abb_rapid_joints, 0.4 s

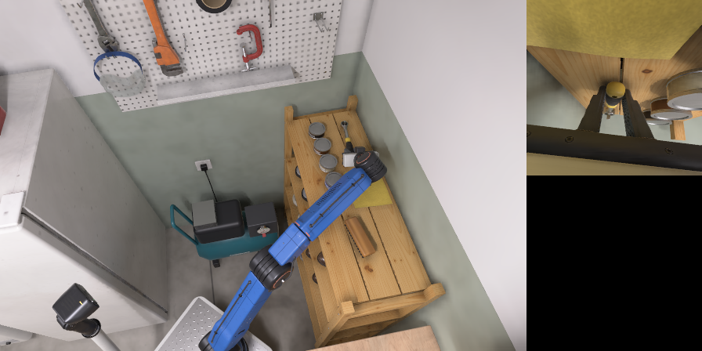R joints 15 29 47 38 75 -53, 1180 -150 1057, 58 45 -67, -61 79 0, 29. Camera 285 -388 2264, 41 34 -85, 57 -82 -5
MoveAbsJ [15.1,28.6,47.2,37.7,74.5,-53.2], vmax, fine, tool0;
g_MoveTo 28.5;

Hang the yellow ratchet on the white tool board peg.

MoveAbsJ [14.9,26.4,47.7,36.1,74.5,-40.9], vmax, fine, tool0;
g_MoveTo 0.5;
